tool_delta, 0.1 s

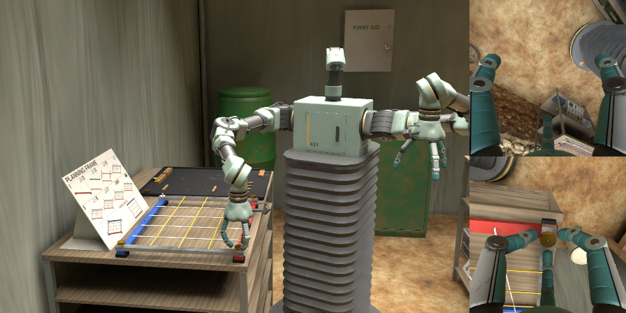R 1 678 1457, 0 100 0, -54 0 -84, 36, tips 0 -26 147, 23 13 147, -23 13 147. L 562 416 1395, 0 100 0, -86 0 51, 142, tips 0 82 147, 71 -41 147, -71 -41 147. Base. Camera 743, 0 26 97, 100 2 0

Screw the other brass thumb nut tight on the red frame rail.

R500501509500500500499t500499500i500500500m500500500 L500500500500500500500 B500500500
